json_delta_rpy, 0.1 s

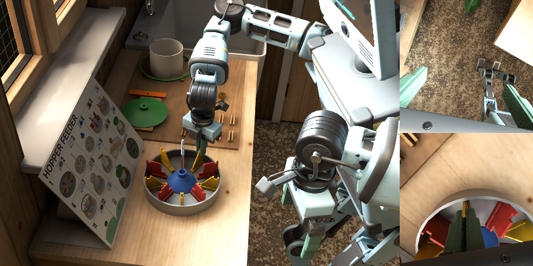R 443 -159 78, 0 1 -100, -73 69 1, 3. L 358 376 398, 0 0 -100, 0 -100 0, 110. Base. Camera 633 862 1082, -13 -73 -67, -99 15 4

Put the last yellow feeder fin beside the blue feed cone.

{"right": {"position": {"x": -0.2, "y": 0.0, "z": -2.3}, "grip": 0.00}}
